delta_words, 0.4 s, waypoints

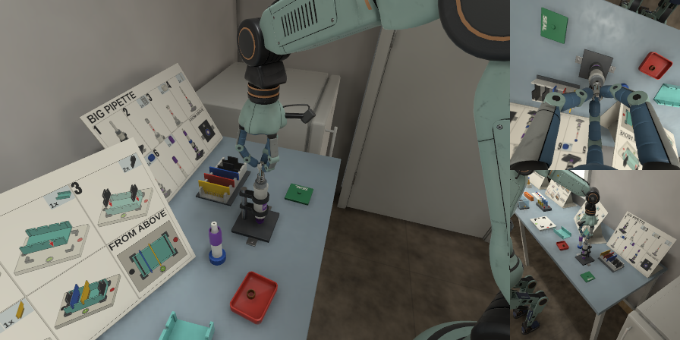R 18 376 521, 0 100 0, -55 0 -84, 13, tips 0 -12 145, 15 8 145, -12 7 144. Camera 574, 1 61 80, 100 -1 0

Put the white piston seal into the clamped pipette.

R down 18 tipaway 0 close 13t500504498i494495497m502496498
